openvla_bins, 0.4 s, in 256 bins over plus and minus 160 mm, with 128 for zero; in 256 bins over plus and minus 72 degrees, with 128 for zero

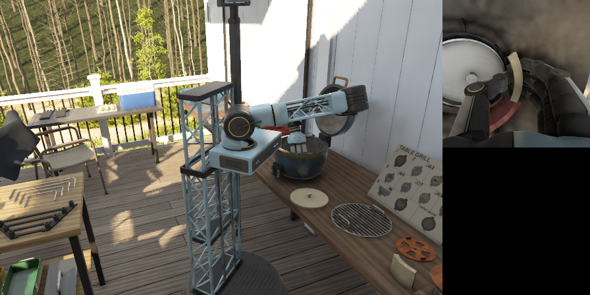R 444 87 1781, 14 99 -9, -20 -6 -98, 11, tips 0 -17 175, 30 14 177, 0 17 178, -30 14 178. Base. Camera 894, -5 -92 -38

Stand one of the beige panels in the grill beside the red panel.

128 131 131 129 129 126 18 128 119 131 128 130 128 128 134 130 128 132 130 128 128 128
